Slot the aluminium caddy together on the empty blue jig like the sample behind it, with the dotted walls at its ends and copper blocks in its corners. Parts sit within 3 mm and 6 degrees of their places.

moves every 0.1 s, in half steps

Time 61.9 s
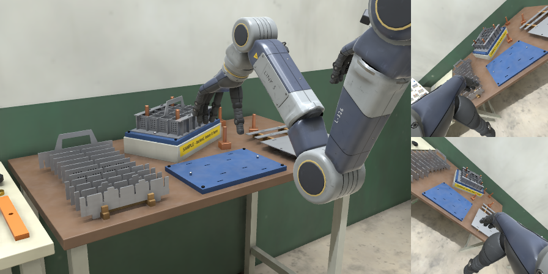C517 R597551530500600500443500582096t515488623i521606624m504606625r487607622l472604602e640567486 L513568488500600500557500418096t515512623i521394624m504394625r487393622l472396602e555570420

R501498498 L501498498
B502500500
B508500500
B515500500
B523501500
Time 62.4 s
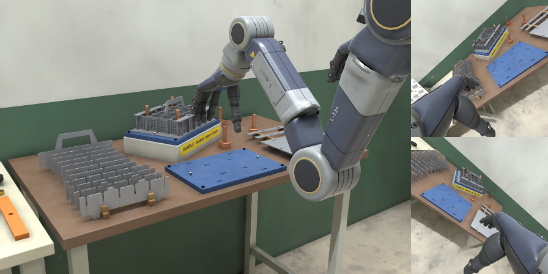C517 R595550533500600500443500582096t515488623i521606624m504606625r487607622l472604602e638567489 L510567491500600500557500418096t515512623i521394624m504394625r487393622l472396602e553570422

B531501500
B537501500
B542500500
R503500499 B547501500
L503498497 B551501500
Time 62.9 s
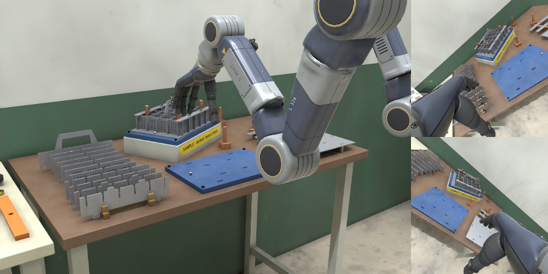C517 R582551552500600500443500582096t515488623i521606624m504606625r487607622l472604602e626567506 L497567510500600500557500418096t515512623i521394624m504394625r487393622l472396602e541570439

B554501500
B556501500
B556501500
B555501500
B554501500
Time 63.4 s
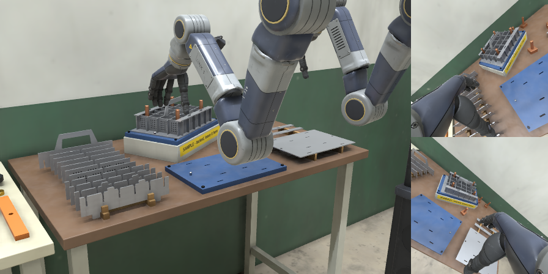C517 R564551577500600500443500582096t515488623i521606624m504606625r487607622l472604602e608567530 L479568535500600500557500418096t515512623i521394624m504394625r487393622l472396602e523570464

B551501500
B547501500
B543501500
B537500500
B531500501
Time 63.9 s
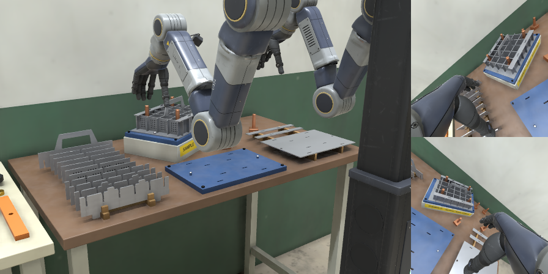C517 R550551596500600500443500582096t515488623i521606624m504606625r487607622l472604602e594567550 L465568554500600500557500418096t515512623i521394624m504394625r487393622l472396602e509570484

B524500501
B516501500
B508501499
hold
hold
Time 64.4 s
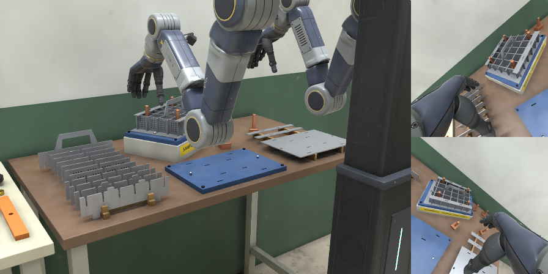C517 R547551600500600500443500582096t515488623i521606624m504606625r487607622l472604602e589567556 L462568559500600500557500418096t515512623i521394624m504394625r487393622l472396602e504570490

hold
hold
hold
hold
hold
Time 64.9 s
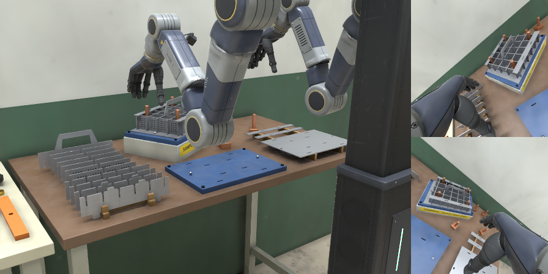C517 R547551601500600500443500582096t515488623i521606624m504606625r487607622l472604602e589567556 L462568559500600500557500418096t515512623i521394624m504394625r487393622l472396602e504570490

hold
hold
hold
R501502498 L501502498
R500512500e500512500 L500512500e499512502
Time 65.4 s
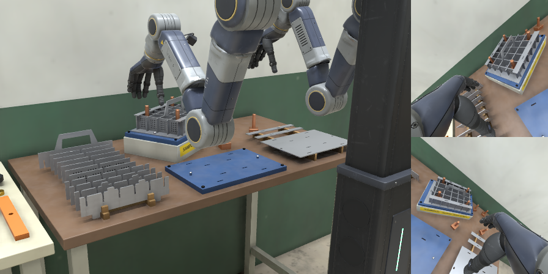C517 R547551600500600500443500582096t515488623i521606624m504606625r487607622l472604602e589567556 L462568559500600500557500418096t515512623i521394624m504394625r487393622l472396602e504570490

R501526498e499528502 L501526498e498528504
R501540498e500540500 L501540498e500540500
R501548498e505546493 L501548498e502544496
R503548499e505546493 L503548499e502544496
R503542499e501542498 L503542499e500542500
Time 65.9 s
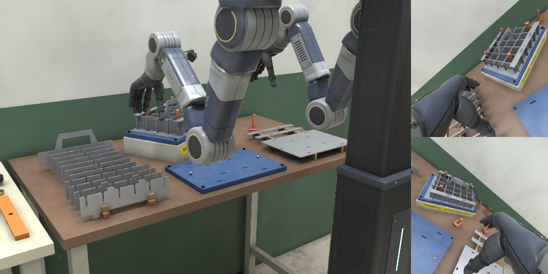C517 R547563601500600500443500582096t515488623i521606624m504606625r487607622l472604602e590578555 L462580559500600500557500418096t515512623i521394624m504394625r487393622l472396602e505580489

R501540498e500542500 L501540498e500540500
R501540498e500540500 L501540498e499540502
R501538498e499540502 L501538498e499540502
R502538496e499540502 L501538498e499540502
R502538496e499540502 L501536498e499540502
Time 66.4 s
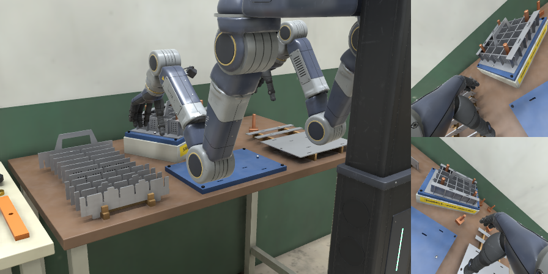C517 R547575600500600500443500582096t515488623i521606624m504606625r487607622l472604602e590589555 L462591559500600500557500418096t515512623i521394624m504394625r487393622l472396602e505592489

R503540499e499540502 L503538499e499540502
R503536499e497540503 L503536499e497540503
R501528498e492534510 L501528498e494538508
R501514498e494520510 L501514498e494524508
hold
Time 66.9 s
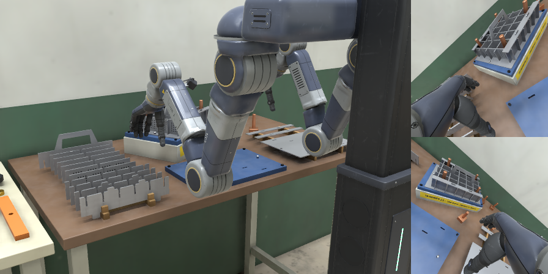C517 R547582600500600500443500582096t515488623i521606624m504606625r487607622l472604602e589598557 L462599559500600500557500418096t515512623i521394624m504394625r487393622l472396602e504601490

hold
L502500496
hold
Lm500501500r500501500l500501500
Lm500515501r500510501l500511505
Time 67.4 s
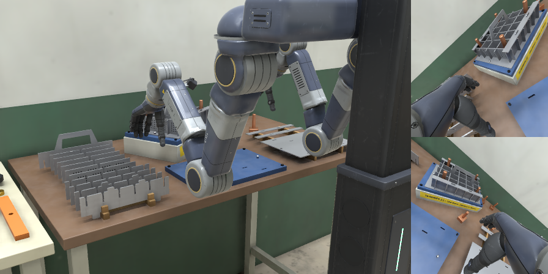C517 R547582600500600500443500582096t515488623i521606624m504606625r487607622l472604602e589598556 L462599559500600500557500418096t515512623i521394624m504394625r487393622l472396602e504601490

Lm500518501r499518503l497515507
Lm499515502r497518502l496516506
Lm499517498r497518501l497516504
Lm500517497r499518499l498516503
Lm501517497r501517498l500516502
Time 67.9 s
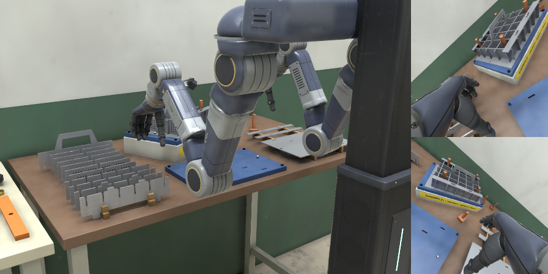C517 R547582600500600500443500582096t515488623i521606624m504606625r487607622l472604602e589598556 L462599559500600500557500418088t515512623i521394624m503424624r485423623l467422611e504601490

Lm501516495r502517497l502515500
Lm501516494r502516496l504514499
Lm501515493r502516495l505514498
Lm501514492r502515494l506513497
Lm500513491r502514493l506513496
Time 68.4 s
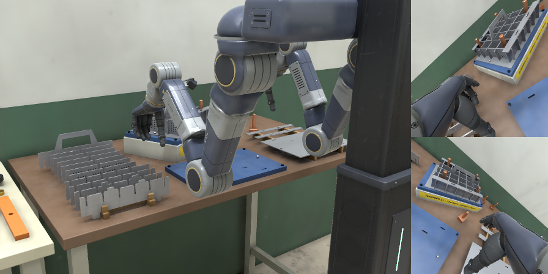C517 R547582600500600500443500582096t515488623i521606624m504606625r487607622l472604602e589598556 L462599559500600500557500418077t515512623i521394624m505445616r488445617l473443610e504601490

Lm500513491r502514492l505513495
Lm500511490r502513491l505512494
Lm500511489r501512490l505512493
Lm500510489r501511489l505511492
L502498496m500509488r501510489l504508493
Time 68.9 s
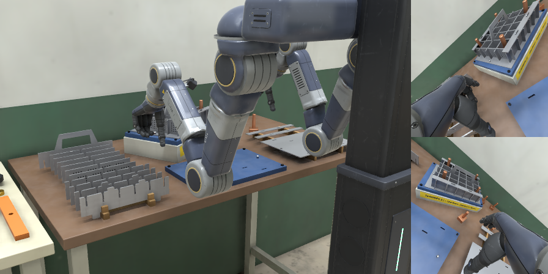C517 R547582600500600500443500582096t515488623i521606624m504606625r487607622l472604602e589598556 L462599559500600500557500418067t515512623i521394624m505465598r490467601l480464599e504601490

Lm501508488r501509488l503505494
Lm501504490r501506490l503503495
Lm500502492r501504492l503502496
Lm500500494r500502493l503501496
Rm500491500r500494500l500494503 Lm500499495r500501494l502501496
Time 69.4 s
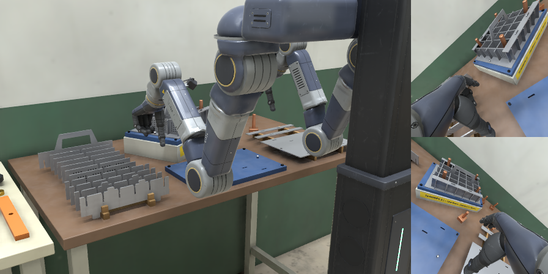C517 R547582600500600500443500582096t515488623i521606624m504606625r487607622l472604602e589598556 L462599559500600500557500418065t515512623i521394624m506470584r492474589l482469591e504601490

Rm500482501r500484503l499488506 Lm500498495r500500495l502500496
Rm499482501r498482503l496484507 Lm500498496r500500495l502500496
Rm499485501r496482501l496484506 Lm500498496r500499495l503500496
Rm500483498r498482500l498484504 Lm500498496r500499495l503501495
Rm501483497r500482499l499484503 Lm500498496r500499495l503501495
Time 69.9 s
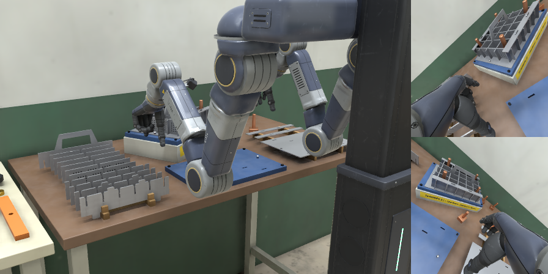C517 R547582600500600500443500582089t515488623i521606624m503579625r485580624l468581611e589598556 L462599559500600500557500418066t515512623i521394624m506467577r492473581l482470584e504601490

Rm501483496r502483497l501484502 Lm500498496r500499495l502500495
Rm501484495r502483496l503485500 Lm500498496r499498495l502500495
Rm501485494r502484495l505486499 Lr499498496l502500495
Rm501485493r502485494l506486498 Lr499498496l502500495
Rm500486492r502485493l506486497 Lr500498496l502500495
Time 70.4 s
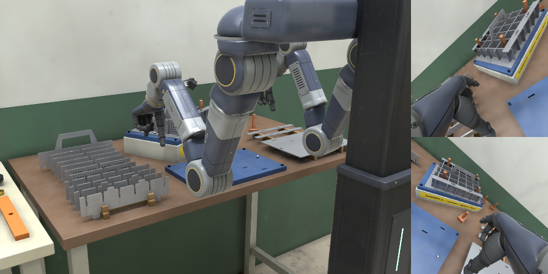C517 R547582600500600500443500582077t515488623i521606624m505554617r488554617l473558611e589598556 L462599559500600500557500418068t515512623i521394624m506465572r491471573l482471577e504601490

Rm500487491r502486492l506487496 Lr500498496l502499495
Rm500488490r502487491l505487495 Lr500497496l502499495
Rm501489489r502488490l504489495 Lr499497496l501499496
Rm500490489r502489489l503492495 Lr499498498l501499496
Rm500491488r501489489l503495496 Ll501499496
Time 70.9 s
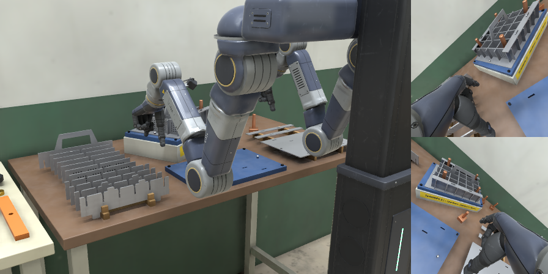C517 R547582600500600500443500582068t515488623i521606624m505536600r491534602l479540604e589598556 L462599559500600500557500418068t515512623i521394624m506465572r491467567l481470571e504601490

R502498496m500492488r501490488l502497497 Ll501499496
Rm500494489r501493489l502497496 Ll501498496
Rm500497491r501496492 Ll501498496
Rm500500493r500499494l503498496 Ll501498496
Rm500501495r500500494l503497496 Ll501498496
